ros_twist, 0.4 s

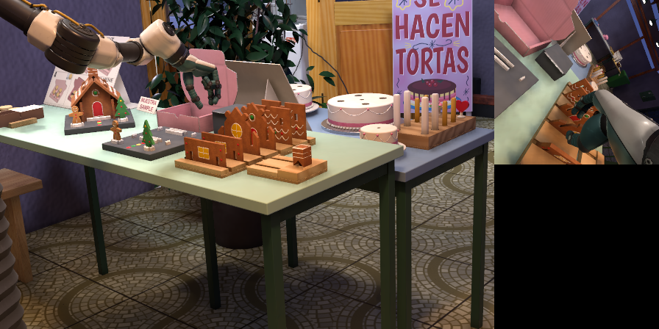R 402 -618 153, -9 -25 -96, 90 -44 3, 32, tips 15 23 124, 23 70 125, 6 70 125, -10 40 65, -21 39 59. Base. Camera -1383 -1304 536, 91 30 -29, 29 -95 -7

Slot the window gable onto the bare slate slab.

twist: {linear: {x: -0.019, y: -0.164, z: 0.025}, angular: {x: -0.13, y: 0.11, z: -0.02}}
gripper: {position: 0.032}
thumb: {thumb_x: 0.000, thumb_y: 0.000, thumb_z: 0.000}
index: {index_x: 0.000, index_y: 0.000, index_z: 0.000}
middle: {middle_x: 0.000, middle_y: 0.000, middle_z: 0.000}
ring: {ring_x: 0.000, ring_y: 0.000, ring_z: 0.000}
little: {little_x: 0.000, little_y: 0.000, little_z: 0.000}
cmd_vel: {linear: {x: 0.000, y: 0.000}, angular: {z: 0.000}}
